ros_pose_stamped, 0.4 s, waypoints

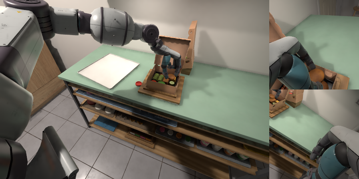R 522 -250 292, 1 0 -100, 93 38 1, 22, tips 21 36 153, 30 80 154, 6 79 154. L 750 286 131, -16 -32 -93, -91 41 2, 22, tips 23 -28 154, 22 -86 155, 9 -55 85. Base. Head 44 44. Camera 216 57 538, 52 50 -69, 69 -72 0
right_pose: {position: {x: 0.5216, y: -0.2499, z: 0.2920}, orientation: {x: 0.559, y: 0.829, z: 0.002, w: 0.002}}
right_gripper: {position: 0.0223}
right_thumb: {thumb_x: 0.0213, thumb_y: 0.0364, thumb_z: 0.1530}
right_index: {index_x: 0.0302, index_y: 0.0795, index_z: 0.1544}
right_middle: {middle_x: 0.0063, middle_y: 0.0788, middle_z: 0.1543}
left_pose: {position: {x: 0.7497, y: 0.2864, z: 0.1312}, orientation: {x: 0.534, y: -0.825, z: 0.093, w: 0.160}}
left_gripper: {position: 0.0220}
left_thumb: {thumb_x: 0.0226, thumb_y: -0.0278, thumb_z: 0.1536}
left_index: {index_x: 0.0224, index_y: -0.0858, index_z: 0.1546}
left_middle: {middle_x: 0.0086, middle_y: -0.0545, middle_z: 0.0848}
base: {forward: 0.0000, left: 0.0000, turn_left: 0.000}
head: {pan: 0.767, tilt: 0.767}

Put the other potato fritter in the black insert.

right_thumb: {thumb_x: 0.0214, thumb_y: 0.0365, thumb_z: 0.1530}
right_middle: {middle_x: 0.0063, middle_y: 0.0789, middle_z: 0.1542}
left_pose: {position: {x: 0.7448, y: 0.2810, z: 0.0819}, orientation: {x: 0.534, y: -0.825, z: 0.093, w: 0.160}}
left_gripper: {position: 0.0068}
left_thumb: {thumb_x: 0.0230, thumb_y: -0.0313, thumb_z: 0.1531}
left_index: {index_x: 0.0228, index_y: -0.0821, index_z: 0.1540}
left_middle: {middle_x: 0.0086, middle_y: -0.0546, middle_z: 0.0850}
head: {pan: 0.766, tilt: 0.766}
